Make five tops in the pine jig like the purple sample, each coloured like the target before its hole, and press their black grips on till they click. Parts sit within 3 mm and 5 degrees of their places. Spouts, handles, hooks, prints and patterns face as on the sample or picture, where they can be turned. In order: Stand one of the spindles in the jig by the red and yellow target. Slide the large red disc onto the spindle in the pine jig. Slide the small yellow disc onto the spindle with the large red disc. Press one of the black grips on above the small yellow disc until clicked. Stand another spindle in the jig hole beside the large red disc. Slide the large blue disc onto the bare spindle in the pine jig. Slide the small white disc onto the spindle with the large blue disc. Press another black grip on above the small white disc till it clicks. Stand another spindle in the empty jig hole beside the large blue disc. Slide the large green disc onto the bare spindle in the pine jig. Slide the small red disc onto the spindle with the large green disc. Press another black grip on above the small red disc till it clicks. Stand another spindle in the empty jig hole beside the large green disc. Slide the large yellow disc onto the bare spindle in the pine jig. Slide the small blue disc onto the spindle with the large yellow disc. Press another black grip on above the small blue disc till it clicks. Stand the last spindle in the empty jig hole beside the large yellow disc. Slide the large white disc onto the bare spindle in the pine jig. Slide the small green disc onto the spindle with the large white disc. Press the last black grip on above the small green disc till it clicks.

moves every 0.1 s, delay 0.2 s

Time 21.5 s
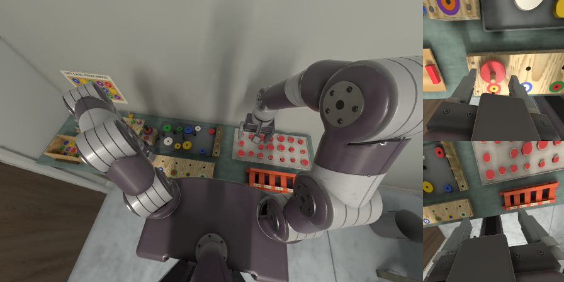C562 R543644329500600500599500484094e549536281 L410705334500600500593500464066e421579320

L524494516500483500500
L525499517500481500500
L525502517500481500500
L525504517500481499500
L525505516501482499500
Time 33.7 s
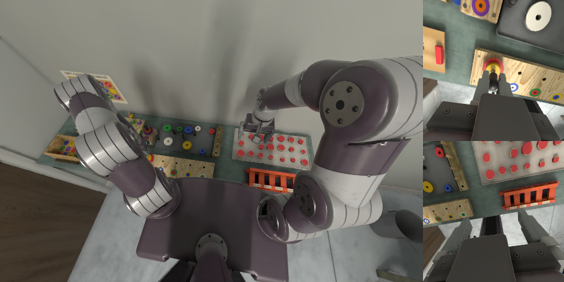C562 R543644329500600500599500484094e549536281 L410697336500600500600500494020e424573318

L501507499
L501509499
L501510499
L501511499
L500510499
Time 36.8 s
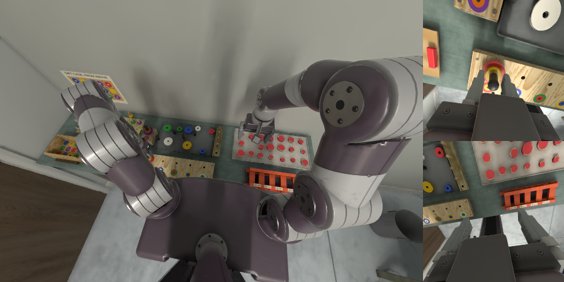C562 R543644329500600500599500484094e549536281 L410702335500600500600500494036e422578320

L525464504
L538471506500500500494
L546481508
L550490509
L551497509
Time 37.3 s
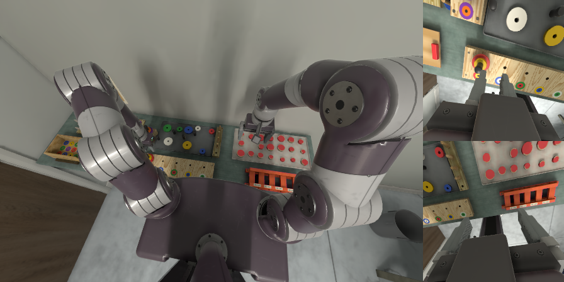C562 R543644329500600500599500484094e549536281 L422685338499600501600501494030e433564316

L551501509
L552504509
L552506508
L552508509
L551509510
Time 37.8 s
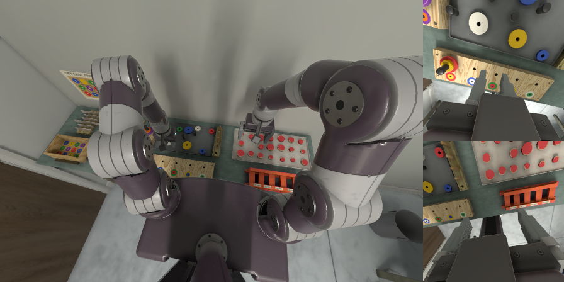C562 R543644329500600500599500484094e549536281 L449685344499600500600501494030e451562320

L551510509
L551511509
L550512509
L550512509
L551513510
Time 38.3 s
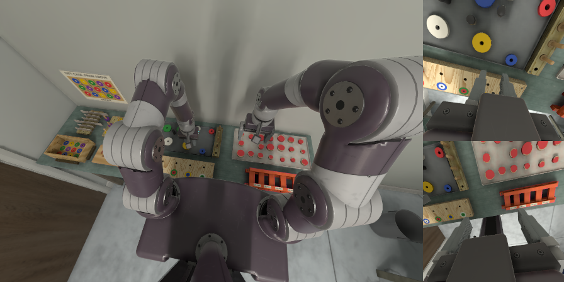C562 R543644329500600500599500484094e549536281 L475690349499600500600501494030e469567325

L550514509
L547513509
L542512508
L533509506
L523507504
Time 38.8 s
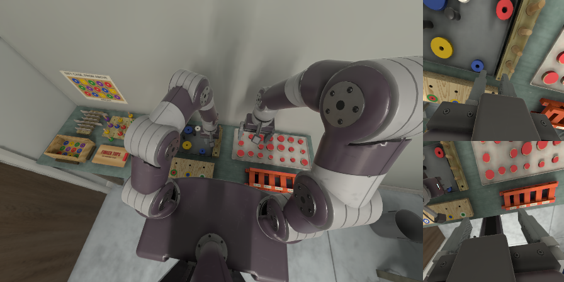C562 R542644329500600500599500484094e548536281 L501697354499600500600501494030e486576327

L512503502
L504501500
hold
L500499499500500500500
L500499499
hold
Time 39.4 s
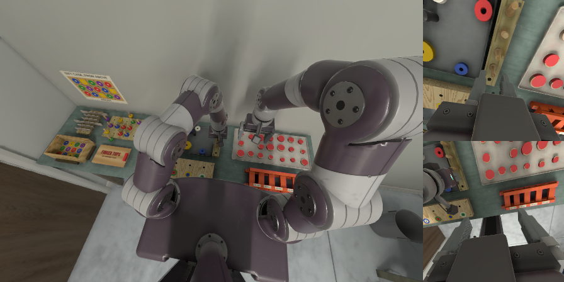C562 R543644329500600500599500484094e549536281 L509700356500600500600500494030e492581327

hold
hold
L499499500
L498499500
hold
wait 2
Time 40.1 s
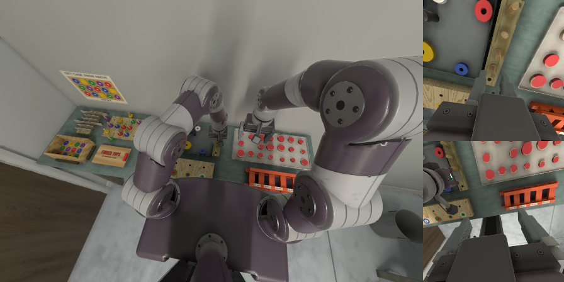C562 R543644329500600500599500484094e549536281 L509700356500600500600500494030e492581327

L500507498
L500515497
L500518497
L499517498
L499513499
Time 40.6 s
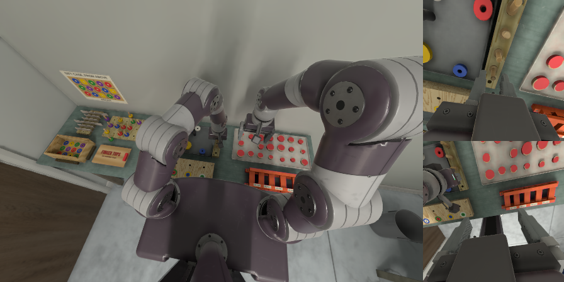C562 R543644329500600500599500484094e549536281 L509705356500600500600500494030e493585329

L500508499
L500503499
hold
hold
L499499499500500500470
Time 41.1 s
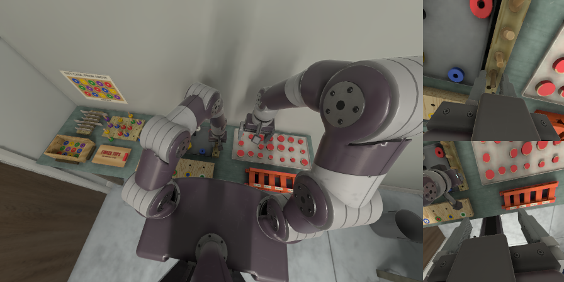C562 R542644329500600500599500484094e549536281 L509709356500600500600500494030e494589329

hold
hold
hold
L500494499
L500485499
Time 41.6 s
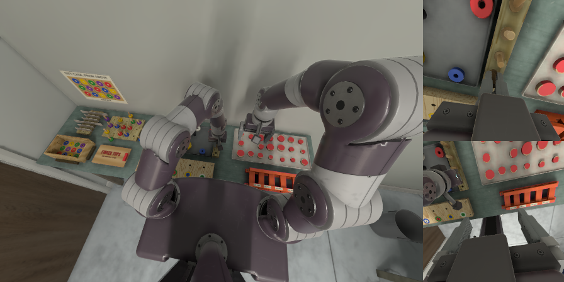C562 R543644329500600500599500484094e549536281 L509709355500600500600500494009e494589329

L492477497
L477474493
L463477490500499500500
L452485487500498500500
L447491485500497501500
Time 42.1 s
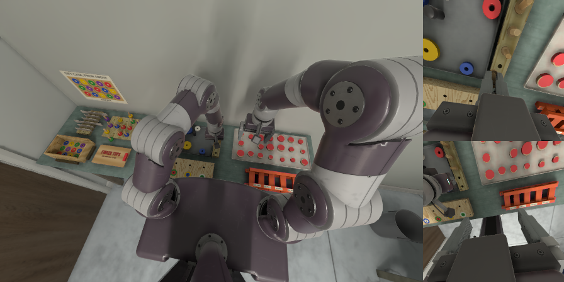C562 R542644329500600500599500484094e548536281 L502700354500600501600500494009e490581328

L445495484499496501500
L444497484499495501500
L445499485500495501500
L445499485500495501500
L445500484500495501500
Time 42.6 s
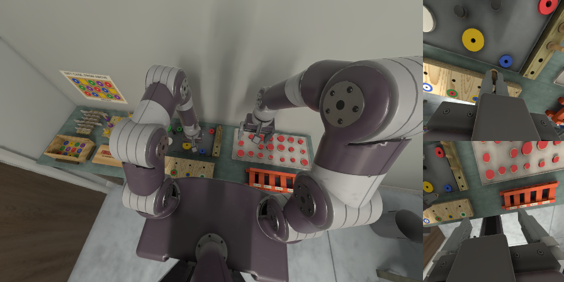C562 R543644329500600500599500484094e549536281 L475696347501600500600499501009e473572327

Re500499500 L445501485500495501500e458500494
L445502485500495500500e456502492
L448502485500495500500
L451503486500495501500
L459504488500495501500
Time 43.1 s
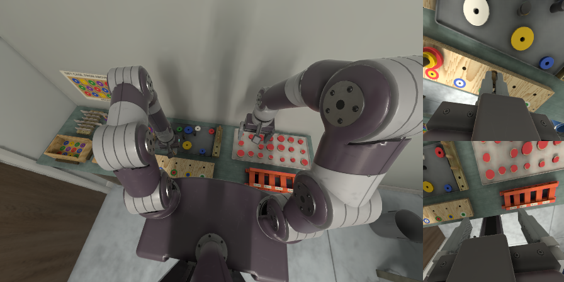C562 R543644329500600500599500484094e549536281 L446697339501600500599499510009e451571325

L469505490500496500500
L480503494500497500500
hold
hold
hold
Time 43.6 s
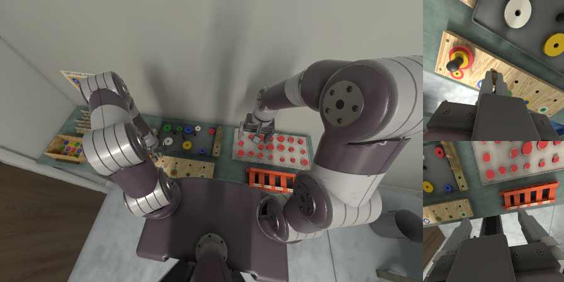C562 R543644329500600500599500484094e549536281 L429699335501600500599499517009e436573322

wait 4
L501499499
hold
hold
hold
L502504493
Re500499500 L503508488e500508496
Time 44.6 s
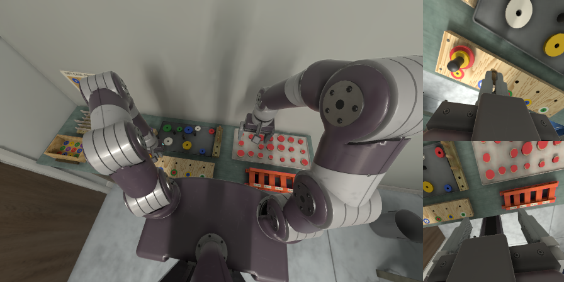C562 R543644329500600500599500484094e549536281 L429699335500600500599500517009e435573322

L502508490e500508496
Re500500499 L501506495e501507497
Re500499500 L501506498e501507498
L500506499e500507500
Re500499500 L500509499e500509500
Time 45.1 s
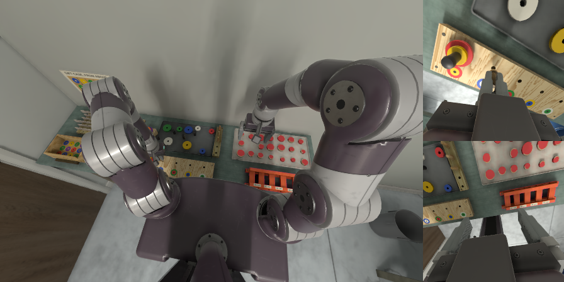C562 R543644329500600500599500484094e549536281 L430703332500600500599500517009e435576321

Re500499500 L501510499e501511500
Re500498501 L501509499e501510499
L500506499e501508499
L500503499e500504500
Le500501501
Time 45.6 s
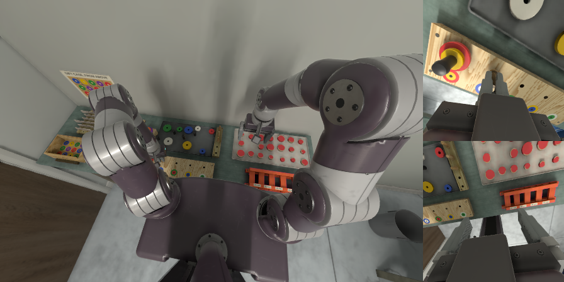C562 R543645329500600500599500484094e549536282 L430708331500600500599500517009e435582320

hold
hold
Re501500500 L501500499500500500515e498499506
hold
hold
hold
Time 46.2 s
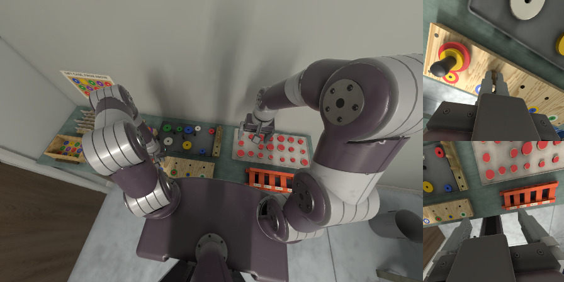C562 R543644329500600500599500484094e549536282 L430709331500600500599500517023e435582321

L500493499
L500484499e504487491
L503473503e510477486
L507463509
L514464521
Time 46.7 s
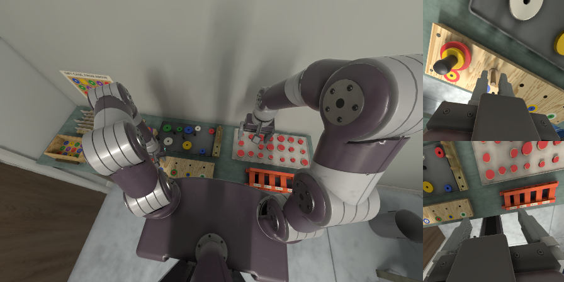C562 R543644329500600500599500484094e549536281 L430706331500600500599500517024e435580320

L522474535500498500500
L527487544499496500537
L529498549499495500500
L529506549500495499500
L530510548501494499500
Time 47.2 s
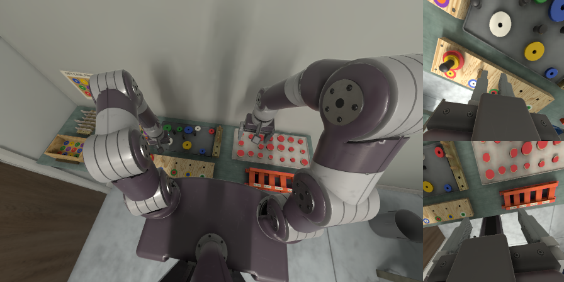C562 R543645329500600500599500484094e549536282 L438692346499600500598501520035e445570320

L530514547501494500500
L529517546501494500500
L527520544501494499500
L525521540501494499500
L521520533501495500500
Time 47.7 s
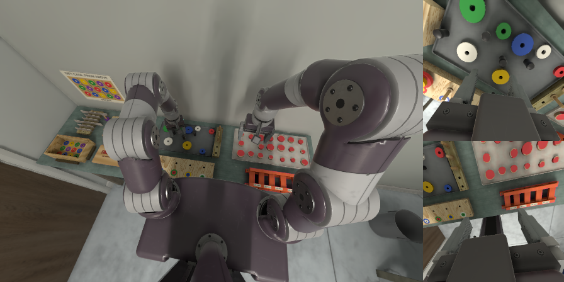C562 R543645329500600500599500484094e549536281 L454699373499600499595501531061e457586335

L516516524501496500500
L510510514501497499500
L505504506
L501501501
L500499500501500500500
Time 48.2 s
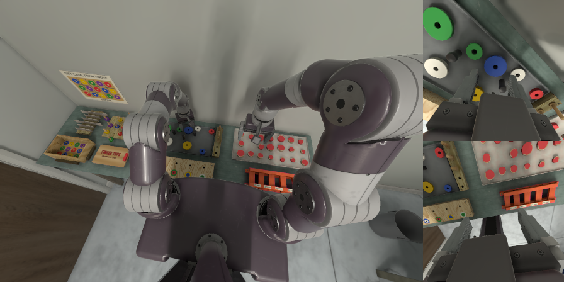C562 R543645329500600500599500484094e549536281 L462707386500600499592500539061e461597341

L500499499
hold
L500499499500502500504
L500499499500507500500
L500499499500513500500
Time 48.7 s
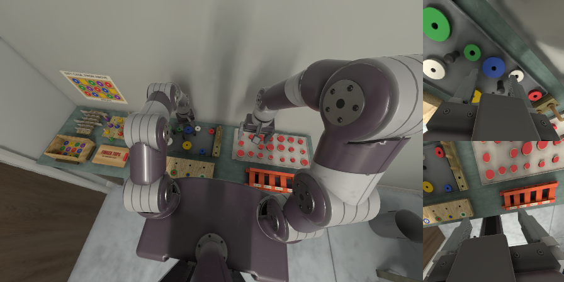C562 R543645329500600500599500484094e549536281 L463707387500600500592500539061e461597341

L500499499500517500500
L499499499501519500500
L499499499501519500500
L499499499500519500500
L499500499500519500500
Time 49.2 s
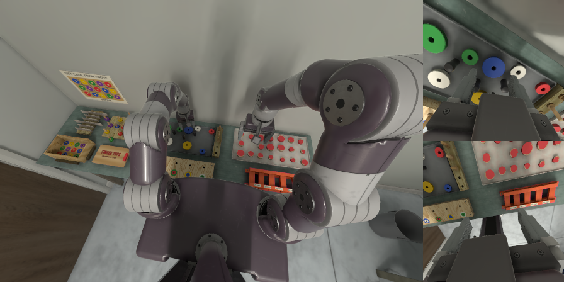C562 R543645329500600500599500484094e549536281 L462707387500600500599500516065e461597341

L499500499500520500500
L500499499500520500500
L500499499500519500500
L499499499500519500500
L499500499500519500500
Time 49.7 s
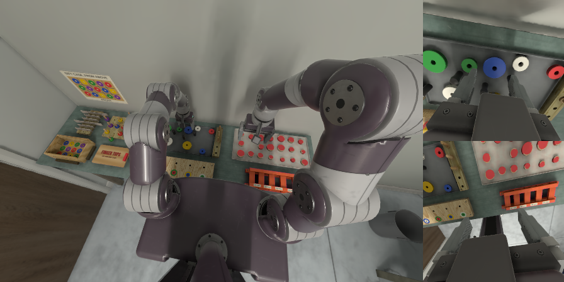C562 R543645329500600500599500484094e549536281 L462708387500600500598500480065e461597341

L499500499500520500500
L499499499500520500500
L499499499500519500500
L500499499500519500500
L500500499500520500500
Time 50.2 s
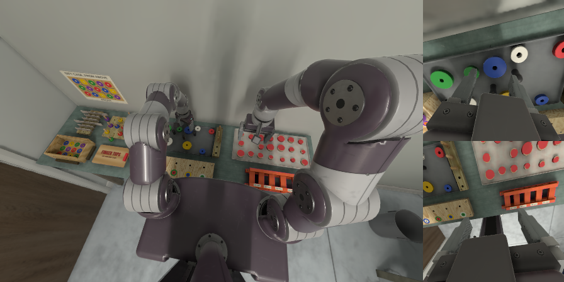C562 R543645329500600500599500484094e549536281 L461708386500600500584500446065e460597341

L499500499501520500500
L499500499501519500500
L500499499500517500500
L500499499500514500500
L500504499500510500500
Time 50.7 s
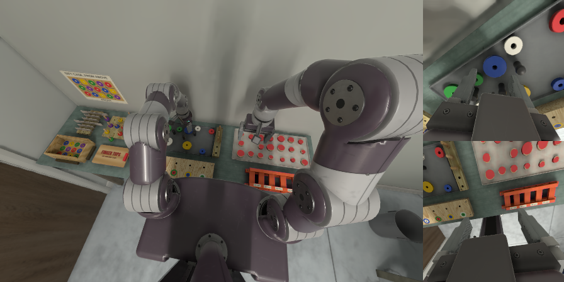C562 R543645329500600500599500484094e549536281 L461708386500600500557500418065e460597341

L500512499
L500519499
L500522499
L500519499
L500511499
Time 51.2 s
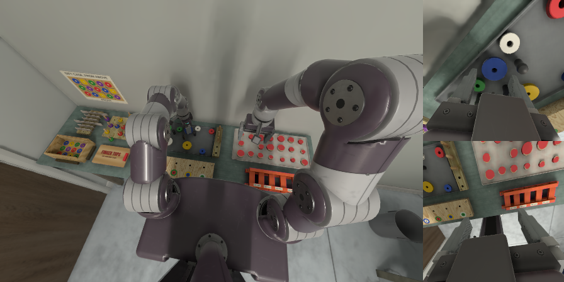C562 R543645329500600500599500484094e549536281 L461713387500600500547500412065e460602342

L500505499
hold
hold
hold
L500499500500500500460
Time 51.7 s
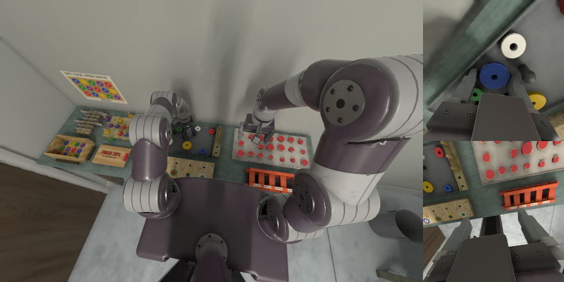C562 R543645329500600500599500484094e549536281 L461719387500600500547500412065e460607343

L501499500500500500460
L501499499500500500460
L500499498500500500490
L500498499500500500490
L500491499500500500490
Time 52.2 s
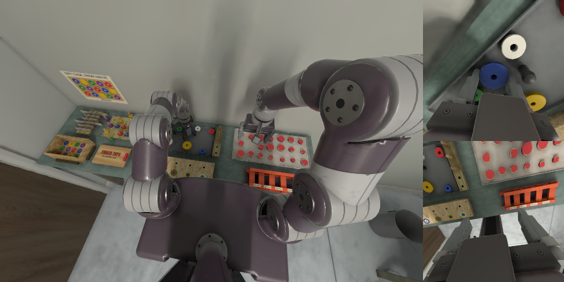C562 R543645329500600500599500484094e549536281 L461719386500600500547500412054e460607343

L500481499
L499468497500498500500
L498459494500496500500
L495454489500494500500
L492454483499492500500
